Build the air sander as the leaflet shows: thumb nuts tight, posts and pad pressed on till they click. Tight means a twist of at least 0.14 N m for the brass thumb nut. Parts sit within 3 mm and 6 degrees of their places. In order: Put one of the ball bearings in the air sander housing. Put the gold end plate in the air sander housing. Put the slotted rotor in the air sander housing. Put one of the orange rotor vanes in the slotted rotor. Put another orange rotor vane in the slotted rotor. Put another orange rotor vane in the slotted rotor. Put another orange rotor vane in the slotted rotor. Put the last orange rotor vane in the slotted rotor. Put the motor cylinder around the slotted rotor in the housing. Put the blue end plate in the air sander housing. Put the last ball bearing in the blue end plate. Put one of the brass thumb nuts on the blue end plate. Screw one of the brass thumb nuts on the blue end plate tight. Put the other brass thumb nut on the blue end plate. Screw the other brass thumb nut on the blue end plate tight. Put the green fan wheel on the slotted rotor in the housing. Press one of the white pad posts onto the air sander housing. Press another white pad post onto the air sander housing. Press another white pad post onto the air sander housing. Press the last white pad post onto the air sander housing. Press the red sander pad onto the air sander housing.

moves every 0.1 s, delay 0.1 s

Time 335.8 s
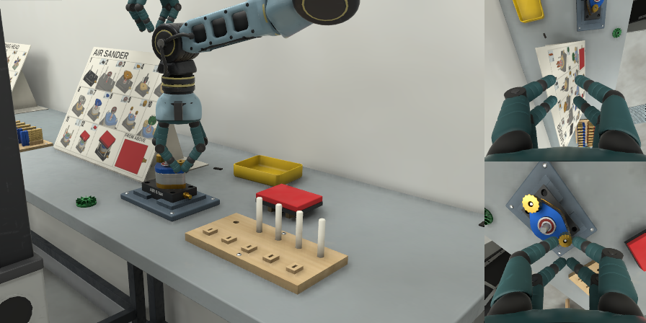C517 R470573481498600500600502509021t519482631i519519631m481511630r481493631e529494438 L451513545500600500422500437026t519521631i519479631m481479631r481521631e378454567

Rt500496500i500499500
R500500498500496500500t500500501i500499500m500505500r500494500
R503500499500477500500t500502500
R506500501500455500500m500502501
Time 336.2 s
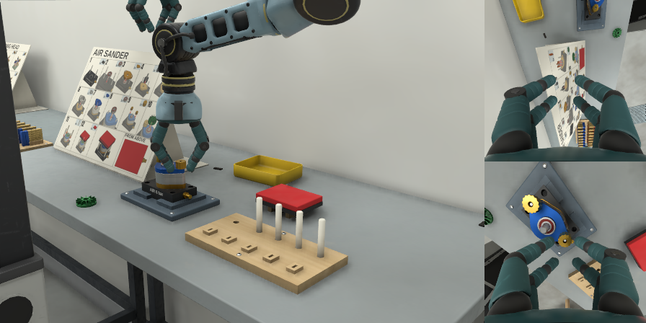C517 R470573481498600500599502512027t519478631i519521631m481520630r481481631e529494438 L451513545500600500422500437026t519521631i519479631m481479631r481521631e378454567

R509499503500438500500
R510499505500430500500r500499500
R509499507500428500500
R507499508500427500500
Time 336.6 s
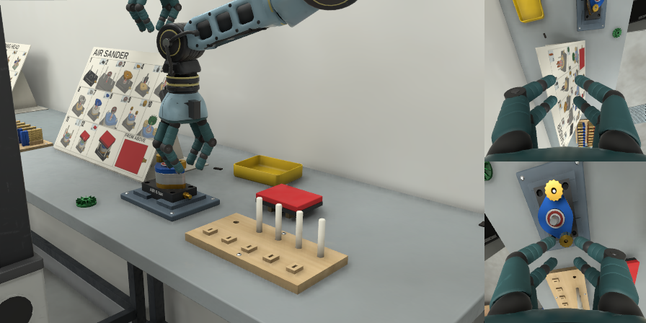C517 R473573482499600499571502571026t519479631i519521631m481521631r481479631e531486444 L451513545500600500422500437026t519521631i519479631m481479631r481521631e378454567

R505500509500428500500
R502499510500431500500
R501499507500450500500
hold
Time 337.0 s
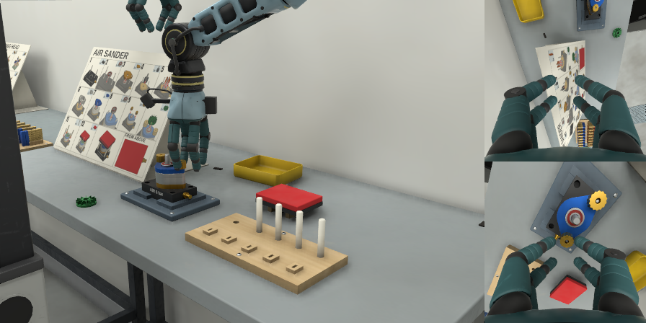C517 R474573485500600498499502600026t519479631i519521631m481521631r481479631e529479451 L451513545500600500422500437026t519521631i519479631m481479631r481521631e378454567

hold
hold
hold
hold
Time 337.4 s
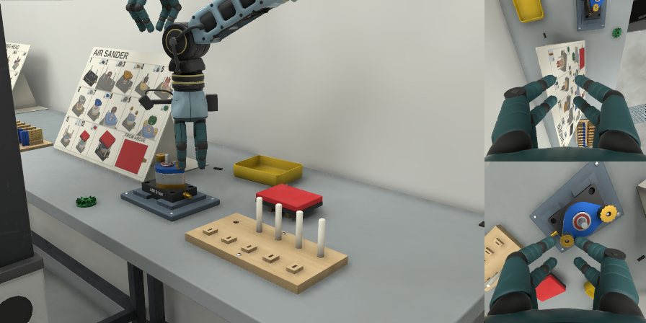C517 R474573486500600498484502599026t519479631i519521631m481521631r481479631e529478451 L451513545500600500422500437026t519521631i519479631m481479631r481521631e378454567

hold
R499501499
Rt500504500i500495500m500494500r500505500
R499501499
Rt500504500i500495500m500494500
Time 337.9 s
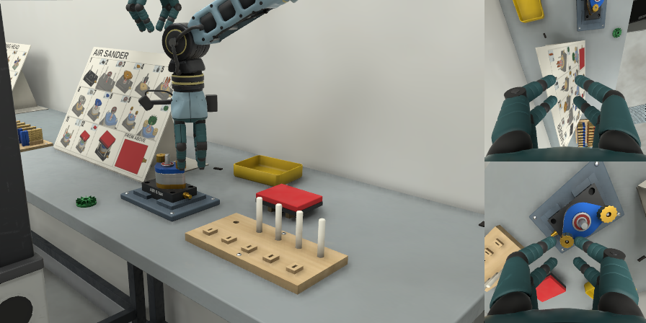C517 R474573486500600498484502599021t519482631i519519631m481518631r481482631e529478452 L451513545500600500422500437026t519521631i519479631m481479631r481521631e378454567

Rt500504500i500501500m500494500r500505500
Rt500504500m500494499r500505500
Rt500504500m500494499r500505500
Rt500499500m500495500r500505500
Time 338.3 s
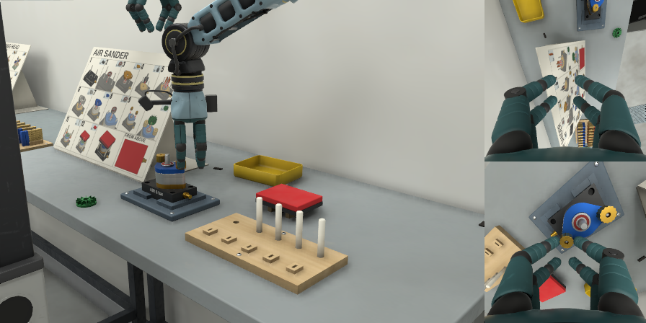C517 R474573486500600498484502599018t519486631i519520631m481511631r481487631e529479452 L451513545500600500422500437026t519521631i519479631m481479631r481521631e378454567

Rm500495500r500505500
Rm500496500r500505500
Rm500495500r500505500
Rr500505500
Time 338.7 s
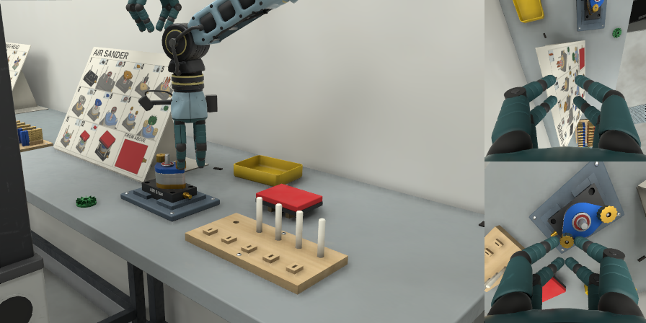C517 R474573486500600498484502599020t519484631i519520631m481506631r481492631e529479452 L451513545500600500422500437026t519521631i519479631m481479631r481521631e378454567

Rt500510496i500483494m500486493r500514493
Rt500504501i500494500m500498500r500504500
Rt500501500i500497499m500496498r500504498
Rt500511495i500481492m500480489r500520489
Rt500521488i500466481m500466476r500534476
Rt500526484i500460473m500461467r500539467
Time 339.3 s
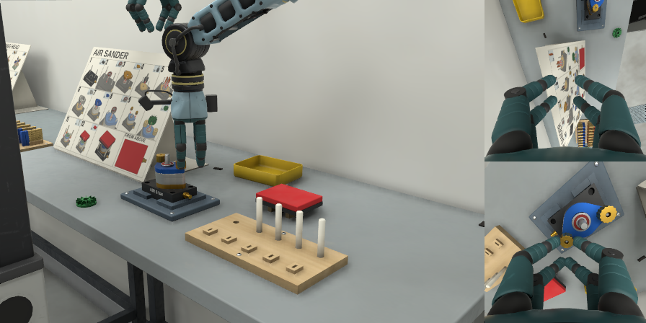C517 R474573486500600498484502599014t519487630i519517631m481505631r481494631e529479452 L451513545500600500422500437026t519521631i519479631m481479631r481521631e378454567

Rt500524486m500462468r500538468
R499499498500502500500t500519490i500466481m500467476r500533476
R498499496500515500500t500513494i500474488m500474484r500526484
R498499494500530500500t500510497i500480492m500480489r500520489
R498499492500542500500t500512495i500478490m500478487r500522487
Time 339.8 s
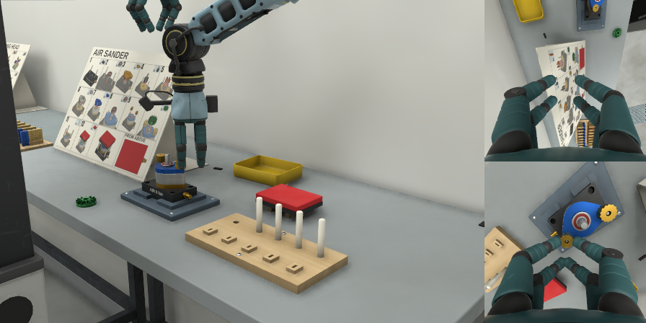C517 R474573486500600498492502600014t519487630i519517631m481505631r481495631e529480450 L451513545500600500422500437026t519521631i519479631m481479631r481521631e377454567

R497500491500548500500t500515493i500474488m500474483r500526484
R497500491500549500500t500513495i500478491m500477487r500523487
R497500491500547500500t500513494i500478490m500477486r500523486
R497500494500534500500t501516493i500474487m500473482r500527483
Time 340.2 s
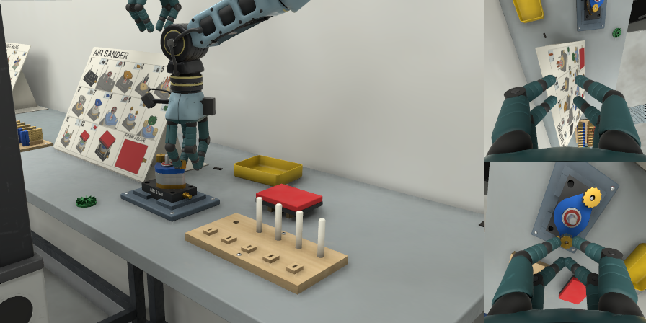C517 R473573484499600498543502590014t518487630i519517631m481505631r481495631e530485445 L451513545500600500422500437026t519521631i519479631m481479631r481521631e377454567

Rt501516492i500473486m500472481r500528482
Rt501519490i500469483m500469478r500531478
R500500498t500521488i500466480m500466474r500534474
Rt500523487i500463476m500463470r500537470
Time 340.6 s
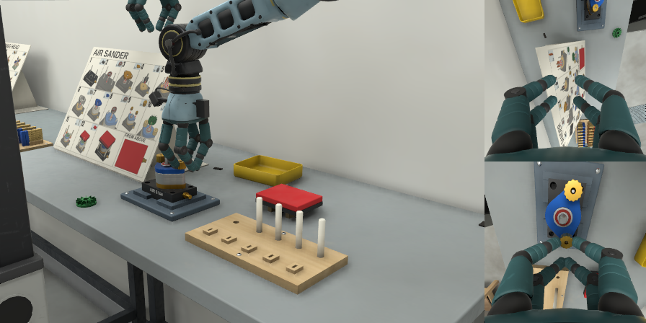C517 R473573483499600498562502579013t518487630i519516630m481504631r481495631e530486444 L451513545500600500422500437026t519521631i519479631m481479631r481521631e378454567

Rt500525486i500461474m500462468r500538468
R500499497500508500500
R499499495500521500500t501524486
R497499494500533500500
R496499494500541500500
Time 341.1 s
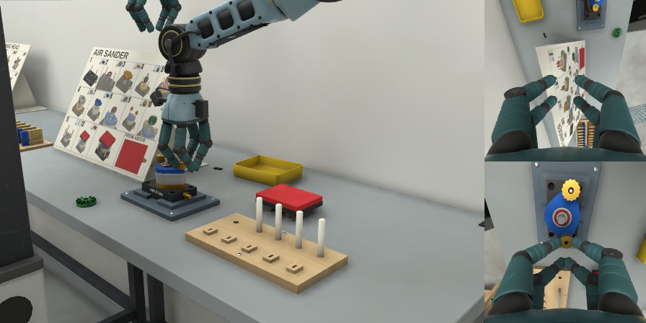C517 R472573482499600498571502571013t518488629i519516630m481504631r481495631e530488442 L451513545500600500422500437026t519521631i519479631m481479631r481521631e378454567

R495499495500543500500
R494499496500544500500
R495499497500537500500
R497499497501524500500
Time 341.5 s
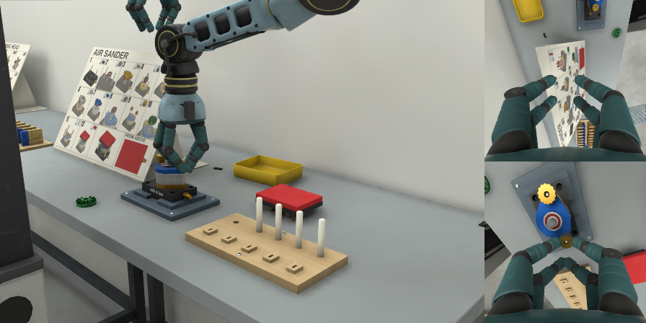C517 R470573481498600499595502531013t518488629i519516630m481504631r481495631e529493439 L451513545500600500422500437026t519521631i519479631m481479631r481521631e378454567

hold
hold
hold
R501499498500501500500
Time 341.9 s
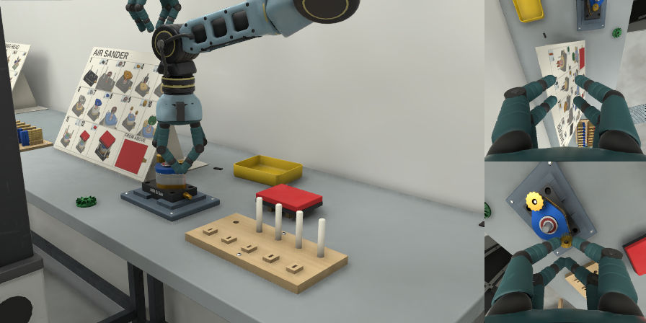C517 R470573481499600500599502517013t518487629i519516630m481504631r481495631e529494438 L451513545500600500422500437026t519521631i519479631m481479631r481521631e378454567

R500499499500502500500
R499498499500506500500
R499498500500510500500
R499498499500510500500
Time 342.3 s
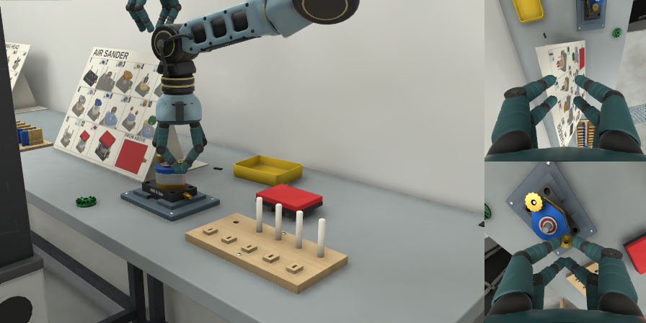C517 R470573481499600499599501512013t518487629i519516630m481504631r481495631e529494438 L451513545500600500422500437026t519521631i519479631m481479631r481521631e378454567

hold
Ri499462474
Ri499462475
Ri499463475
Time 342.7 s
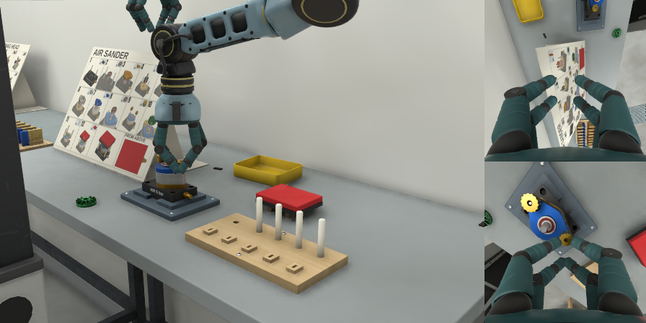C517 R470573480499600499600501506011t519488629i519515630m481504631r481495631e529495438 L451513545500600500422500437026t519521631i519479631m481479631r481521631e378454567

Ri499462475
R499499501501499500500i499462475
R499499502501497500500i499462475
R499499502501496500500t500513494i499479490m500478487r500522487
Rt500499500i500499500m500501500r500501500
Rt500498500i500502500m500502500r500498500
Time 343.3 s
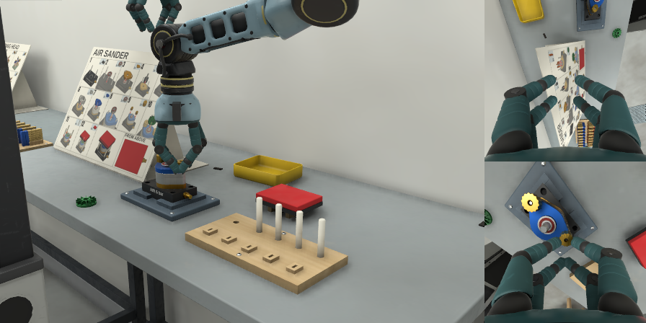C517 R469573480499600499600501509013t519487630i519516630m481505631r481495631e529495438 L451513545500600500422500437026t519521631i519479631m481479631r481521631e378454567

Rt500496500i500504500m500504500r500496500
Rt500493500i500507499m500511499r500488499
Rt500492501i500507500m500513500r500488500
Rt500495501i500504500m500511500r500490500
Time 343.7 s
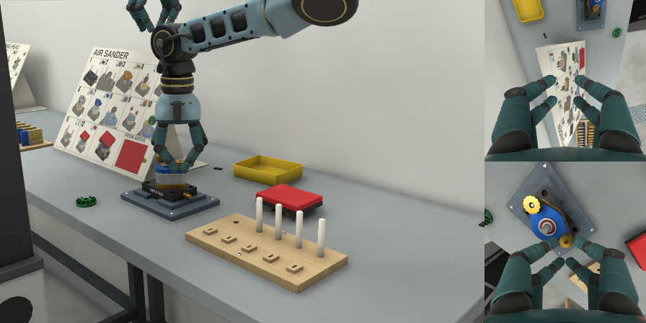C517 R469573481499600500600501509024t519481630i519521630m481512631r481488631e529495438 L451513545500600500422500437026t519521631i519479631m481479631r481521631e378454567

Rt500501501i500498501
R502499499500488500500t500501501i500497501m500503500r500497500
R506499500500466500500m500502500r500498500
R509500502500445500500i500499500
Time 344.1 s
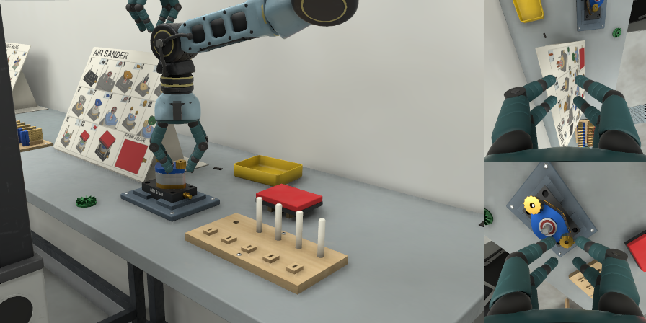C517 R470573481499600500599501515027t519479631i519522631m481520631r481480631e529493439 L451513545500600500422500437026t519521631i519479631m481479631r481521631e378454567

R510500504500433500500
R509500506500429500500
R507499508500428500500
R506499509499427500500
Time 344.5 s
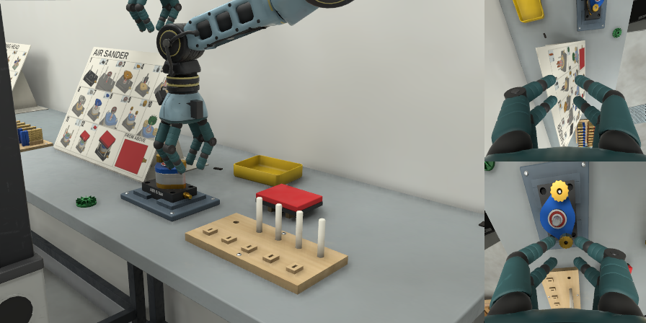C517 R473573483499600499563501577026t519479631i519521631m481521631r481479631e530485445 L451513545500600500422500437026t519521631i519479631m481479631r481521631e378454567

R504499510499427500500
R502499508499440500500
R501499505500462500500
R500499502500482500500
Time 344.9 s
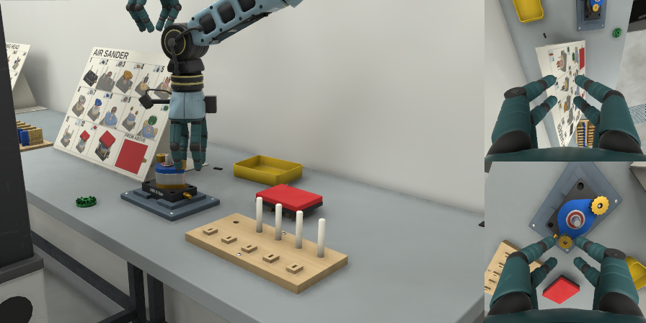C517 R474573486500600498493502600026t519479631i519521631m481521631r481479631e529479452 L451513545500600500422500437026t519521631i519479631m481479631r481521631e378454567

hold
hold
R500500498
hold
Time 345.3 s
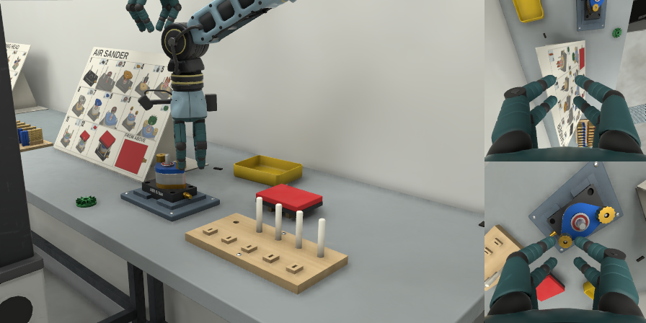C517 R474573487501600498483502599026t519479631i519521631m481521631r481479631e529478452 L451513545500600500422500437026t519521631i519479631m481479631r481521631e378454567

hold
R500500498
R500501498t500506500i500495500m500494500r500506500
hold
R500500498t500506500i500495500m500494500
Rt500506500i500500499m500494500r500506500
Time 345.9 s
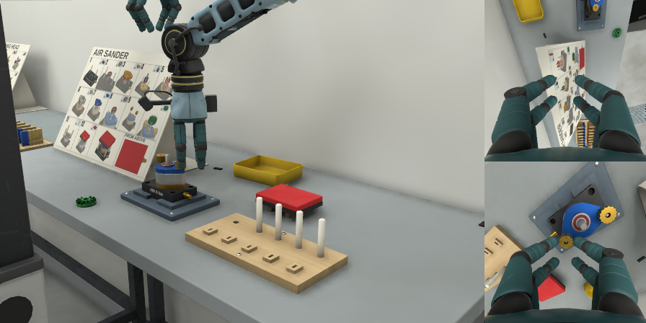C517 R474573486501600498483502599018t519484632i519518631m481516631r481484631e529479452 L451513545500600500422500437026t519521631i519479631m481479631r481521631e378454567

Rt500506500m500494500r500506500
Rt500501500m500494500
Rt500500499m500494500r500506500
Ri500501500m500494500r500506500
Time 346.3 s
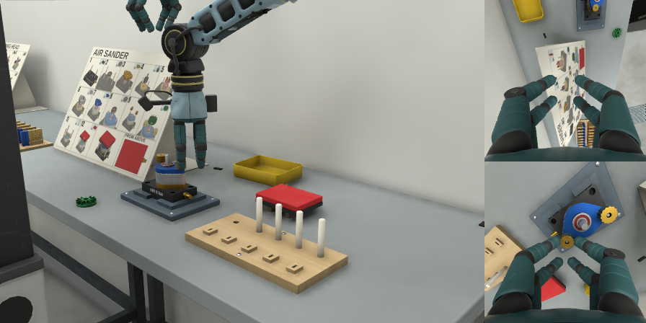C517 R474573486501600498483502599018t519486632i519520631m481510631r481490631e529479452 L451513545500600500422500437026t519521631i519479631m481479631r481521631e378454567

Rm500494499
R500500499t500508497i500492498m500492496r500508496
Rt500518492i500476490m500477486r500522486
Rt500527485i500463479m500466473r500534473
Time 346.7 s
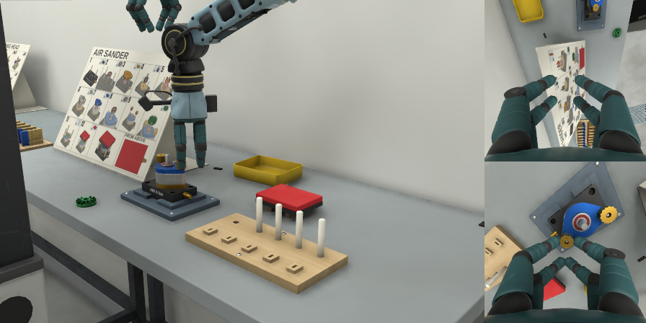C517 R474573486501600498483502599015t519487631i519518630m481505630r481494631e529479452 L451513545500600500422500437026t519521631i519479631m481479631r481521631e378454567

Rt500528483i500461475m500464470r500536470
Rt500527484r500535471
R500499499500502500500m500465471
R500499498500511500500
R500499496500519500500
R500499496500518500500
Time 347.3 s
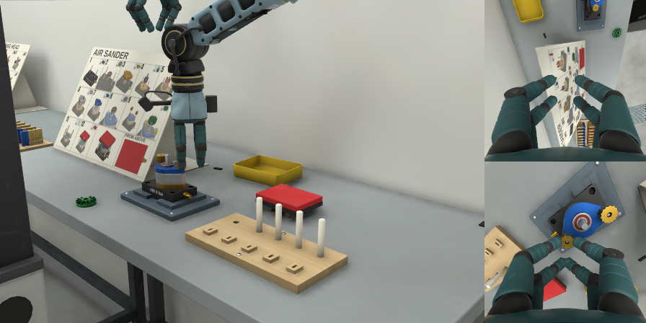C517 R474573486501600498489502599013t518488630i519517630m481504630r481495630e529479451 L451513545500600500422500437026t519521631i519479631m481479631r481521631e378454567

R499499497500512500500
Rt501524487i500464479m500467475r500532475
Rt501520490i500470484m500472481r500527481
Rt501523488i500467481m500469477r500530478
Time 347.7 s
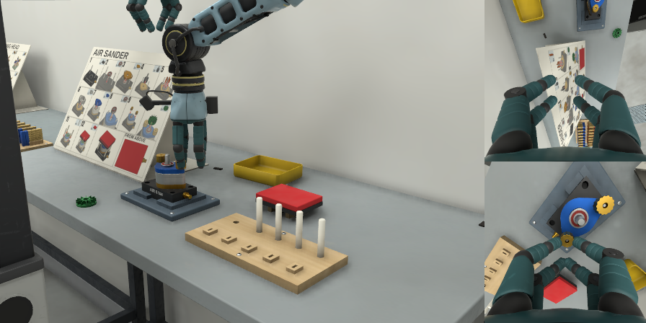C517 R475573485501600498502502600012t518489630i519517630m481505630r481495630e529480450 L451513545500600500422500437026t519521631i519479631m481479631r481521631e378454567

Rt500525485i500463477m500466473r500533473
R498499498500508501500t500526484i500462475m500465471r500535471
R498499496500523501500
R497498494501537500500t501526485
R495498493501546500500
